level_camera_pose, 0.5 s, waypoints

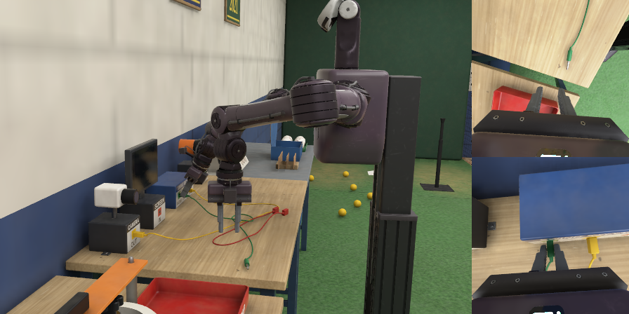R -191 504 1949, -46 88 9, 19 -1 98, 15. L -10 424 1295, 0 100 0, 100 0 6, 31. Base. Camera 558, 0 18 98, 100 -2 0
R452626737454588509519499598015 L497606574500600500600500506031 B500500500

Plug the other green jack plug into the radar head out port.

R454624737453588509518500598029 L498607574501600500600499506031
